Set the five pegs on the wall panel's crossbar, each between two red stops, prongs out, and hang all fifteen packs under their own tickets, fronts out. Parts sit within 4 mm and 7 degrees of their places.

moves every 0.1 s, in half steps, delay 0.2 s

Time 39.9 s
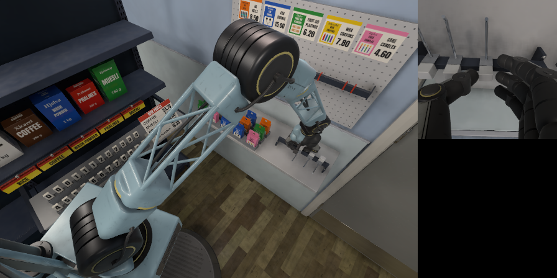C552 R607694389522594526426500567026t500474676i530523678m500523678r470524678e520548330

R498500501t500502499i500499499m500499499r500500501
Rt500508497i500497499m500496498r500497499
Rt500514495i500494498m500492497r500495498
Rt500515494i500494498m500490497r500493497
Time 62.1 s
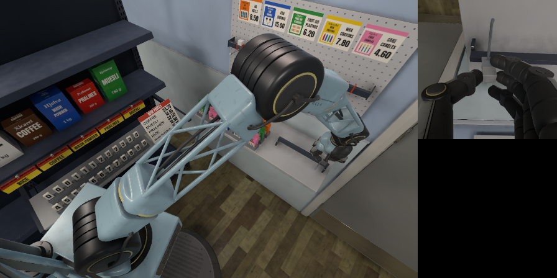C552 R627686371522594526426499568019t500481675i530513676m500524679r470513677e527550321

R494382519
R492384524t500501499i500501500
R491384527r500501500e453462505
R490384525i500501500m500494498e456466506
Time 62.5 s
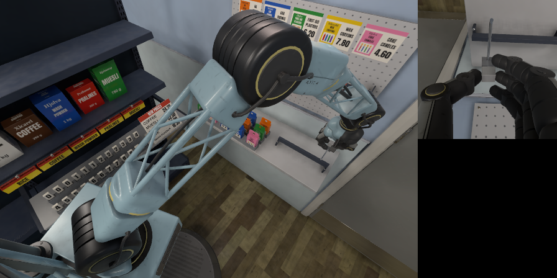C552 R626665373522594526426499568020t500479676i530515677m500523679r470516677e518540320

R491384527t500504499m500494498
R491384527t500506499i500499500m500493498r500499500
R493384526t500508497i500498499m500492497r500498499
R491384527
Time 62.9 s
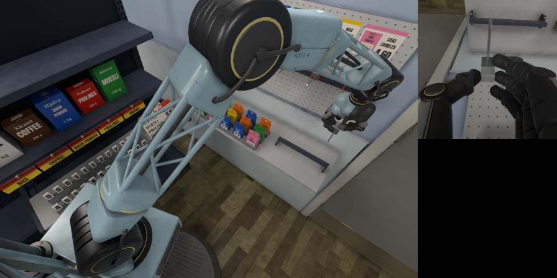C552 R624641378522594525426499568020t500478676i530516677m500522678r470516677e509533321

R491386527t500506498m500492498
R497390535500498500500i500499500r500499500
R511402548m500490497
R528426564
